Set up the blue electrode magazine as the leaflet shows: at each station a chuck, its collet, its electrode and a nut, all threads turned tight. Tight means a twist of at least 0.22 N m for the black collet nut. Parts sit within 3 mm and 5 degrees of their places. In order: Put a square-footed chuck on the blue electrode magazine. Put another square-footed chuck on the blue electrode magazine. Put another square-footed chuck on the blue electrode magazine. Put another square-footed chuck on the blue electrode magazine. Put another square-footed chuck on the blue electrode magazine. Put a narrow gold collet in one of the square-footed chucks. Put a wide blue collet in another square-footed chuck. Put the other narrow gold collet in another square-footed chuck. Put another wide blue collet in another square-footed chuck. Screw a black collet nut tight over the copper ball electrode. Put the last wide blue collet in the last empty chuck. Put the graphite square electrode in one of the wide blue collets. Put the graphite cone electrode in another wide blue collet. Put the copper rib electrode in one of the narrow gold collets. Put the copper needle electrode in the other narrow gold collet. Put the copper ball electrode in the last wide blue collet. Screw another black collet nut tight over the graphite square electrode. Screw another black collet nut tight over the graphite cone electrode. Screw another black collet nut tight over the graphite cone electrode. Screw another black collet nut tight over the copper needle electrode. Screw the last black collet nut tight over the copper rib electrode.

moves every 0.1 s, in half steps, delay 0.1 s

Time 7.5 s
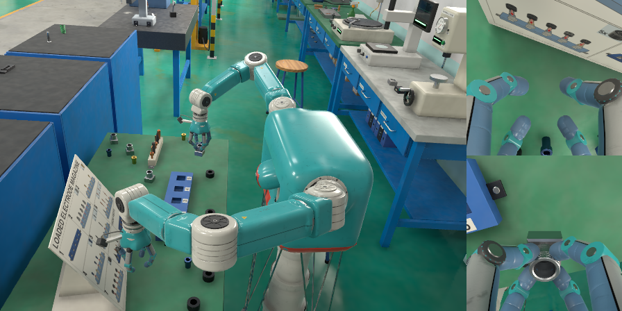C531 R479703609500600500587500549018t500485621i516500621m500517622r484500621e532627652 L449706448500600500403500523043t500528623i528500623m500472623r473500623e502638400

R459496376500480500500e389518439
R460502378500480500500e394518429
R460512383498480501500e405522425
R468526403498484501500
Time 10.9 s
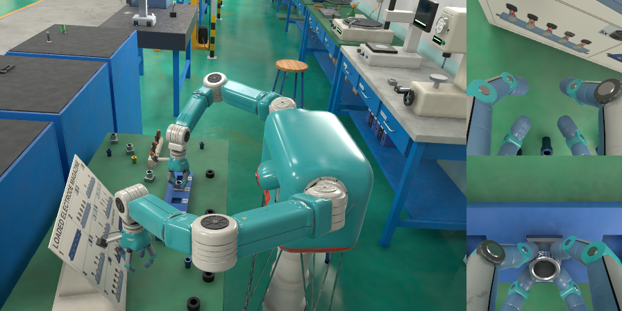C531 R463719566500600500572500569022t500483622i517500622m500518622r482500622e495642627 L449706448500600500403500523043t500528623i528500623m500472623r473500623e502638400

R497446503t500492500i508500500m500507500r493500500
R475440518500504500500t500491500i509500500m500509500r492500500
R448452533500510500500t500493501i507500501m500507501r493500501
R425468545500514500500
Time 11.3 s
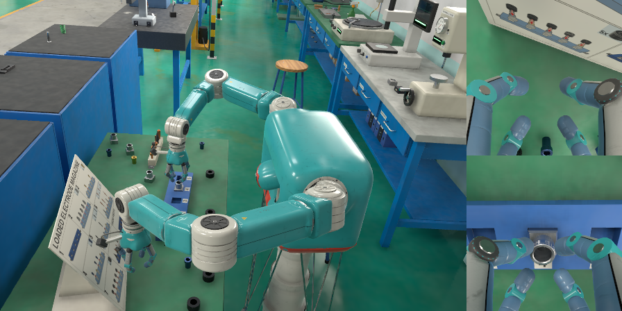C531 R461711567500600500573500569034t500476622i523500622m500524622r477500622e496638628 L449706448500600500403500523043t500528623i528500623m500472623r473500623e502638400

R415482552500516500500
R412490555500518500500
R415494553500518500500i501500500e487504482
R430506546500514500500
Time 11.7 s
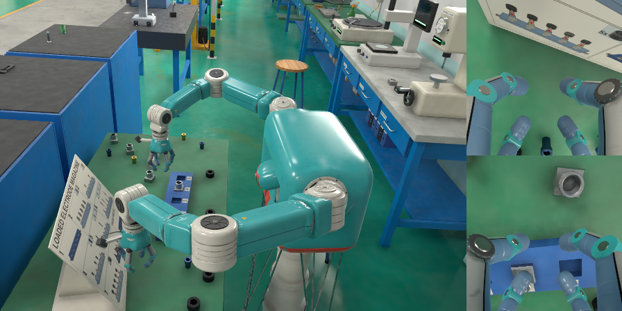C531 R443706578500600500581500559041t500473623i527500623m500528623r473500623e495638626 L449706448500600500403500523043t500528623i528500623m500472623r473500623e502638400

R448518533501510502500
R474520516501506502500
R493510505
R502504499
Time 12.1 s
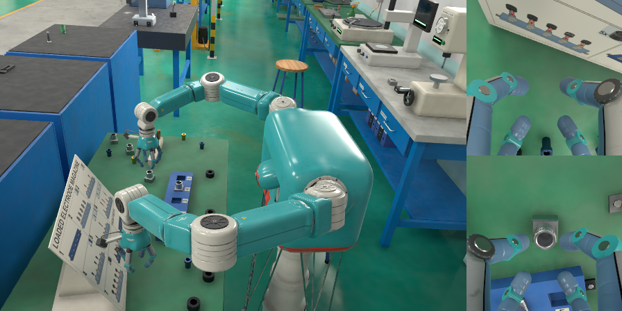C531 R432710586501600500585500552042t500473623i528500623m500528623r473500623e492640623 L449706448500600500403500523043t500528623i528500623m500472623r473500623e502638400

hold
hold
hold
R503518501
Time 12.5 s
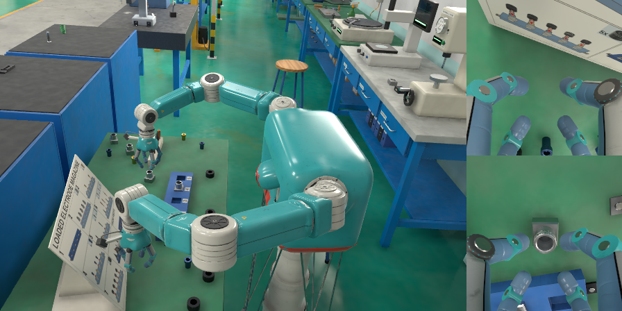C531 R432710586500600500585500552042t500473623i528500623m500528623r473500623e492641622 L449706448500600500403500523043t500528623i528500623m500472623r473500623e502638400

R503538503
R503542501
R500534500
R502522499
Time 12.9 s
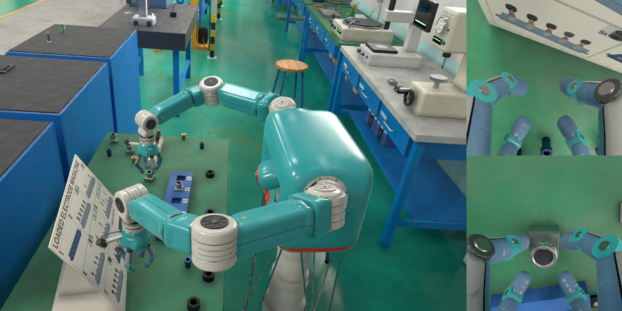C531 R432718586500600500585500553042t500473623i528500623m500528623r473500623e491644622 L449706448500600500403500523043t500528623i528500623m500472623r473500623e502638400

R503512501
R503504501
hold
hold
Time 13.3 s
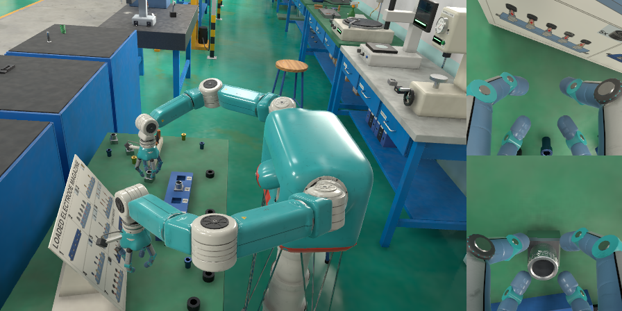C531 R432721586500600500585500553042t500473623i528500623m500528623r473500623e491646621 L449706448500600500403500523043t500528623i528500623m500472623r473500623e502638400

Rt500504500i496500500m500496500r504500500
Rt500512500i488500500m500488500r512500500
Rt500512500m500488500r512500500
Rt500506500r509500500
Rt500509496i488500494m500487494r513500494
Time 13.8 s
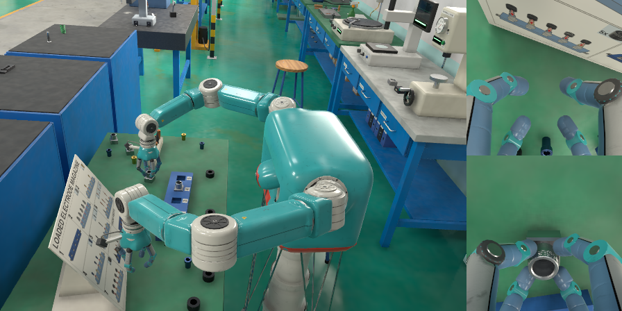C531 R432721586500600500585500553023t500482624i519500623m500519624r481500624e491646622 L449706448500600500403500523043t500528623i528500623m500472623r473500623e502638400

R503496501t500516491i478500487m500477486r523500486
R502484499t500518489i477500485m500475484r525500483
R504468500500498500500i477500486r525500484
R523446498500496500500t500520487i473500482m500472481r529500480
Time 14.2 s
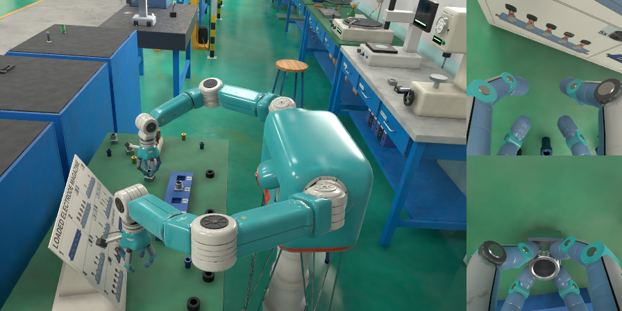C531 R432719586500600500585500553019t500484623i516500622m500517623r483500622e491646622 L449706448500600500403500523043t500528623i528500623m500472623r473500623e502638400

R547428499500492500500i474500483r528500481
R568424500500488500500t500522486i471500480m500469478r531500478
R585438498500484500500t500524483i468500475m500466473r534500473
R595472498500480500500t500526482i466500473m500464471r536500471
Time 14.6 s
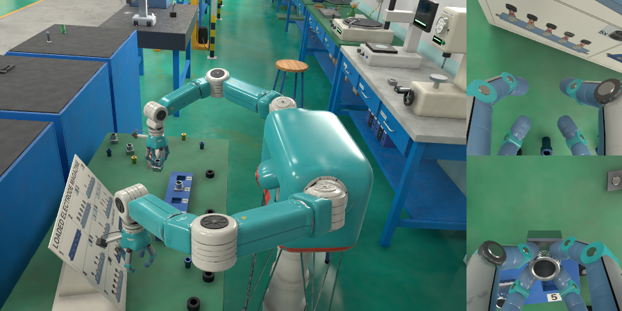C531 R443706586500600500581500559019t500484622i516500622m500516622r484500622e497638629 L449706448500600500403500523043t500528623i528500623m500472623r473500623e502638400

R598506499500480500500
R583528498499484498500t500526481i466500473m500464470r536500470e530500529
R559534499499488498500e516504515
R532526499
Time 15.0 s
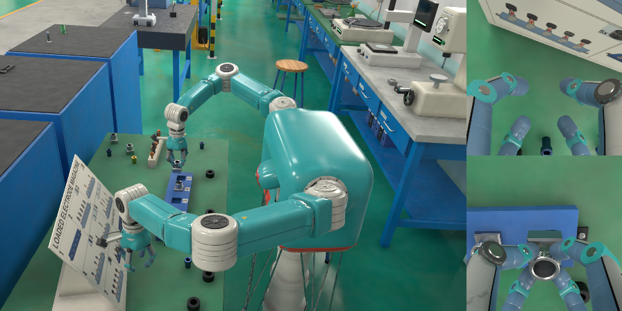C531 R461709585500600500572500569018t500485622i516500621m500516622r484500622e505635638 L449706448500600500403500523043t500528623i528500623m500472623r473500623e502638400

R510514498
Ri466500472m500464469r536500469
R502498499
hold
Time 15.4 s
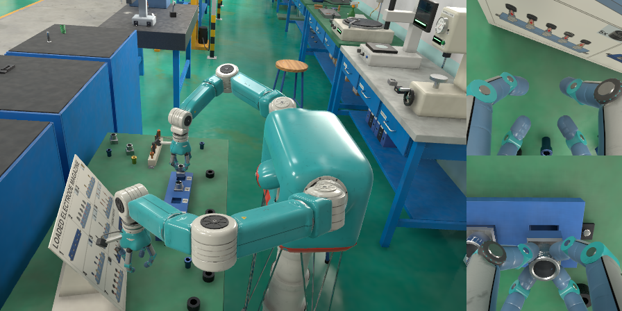C531 R463712585500600500572500570018t500485622i516500621m500516622r484500622e506636639 L449706448500600500403500523043t500528623i528500623m500472623r473500623e502638400

Rm500463469r537500469
Rt500527480i465500471r537500468
R502500499
R502504499
R504506499
R502506499
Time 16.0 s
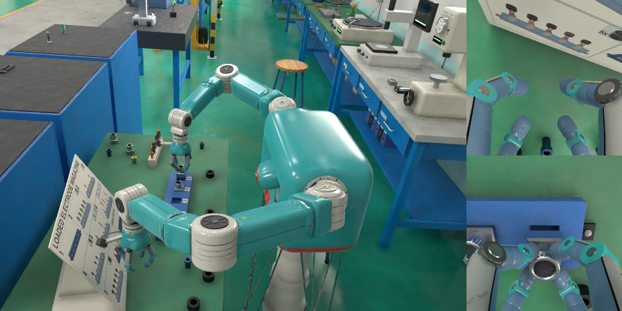C531 R464713585500600500571500570018t500485622i516500621m500516622r484500622e506636638 L449706448500600500403500523043t500528623i528500623m500472623r473500623e502638400

R502508499
R503508501
R503506501
R502506499
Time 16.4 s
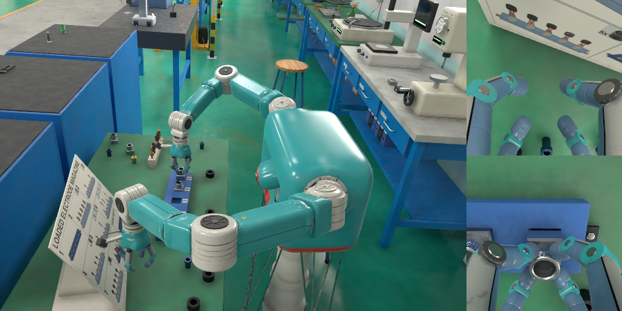C531 R464716585500600500571500570018t500485622i516500621m500516622r484500622e506638638 L449706448500600500403500523043t500528623i528500623m500472623r473500623e502638400

R502506499
R502506499
R503508501
R503506501
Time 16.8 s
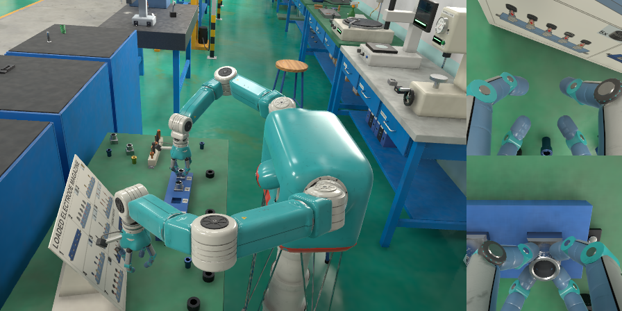C531 R464718585500600500571500570018t500485622i516500621m500516622r484500622e505639638 L449706448500600500403500523043t500528623i528500623m500472623r473500623e502638400

R502502499
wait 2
R502500499t500515491i480500488m500478487r522500487
Rt500501500i499500500m500499500r501500500
Rt500499500i501500500m500501500r499500500
R502494499t500497500i502500500m500502500r498500500
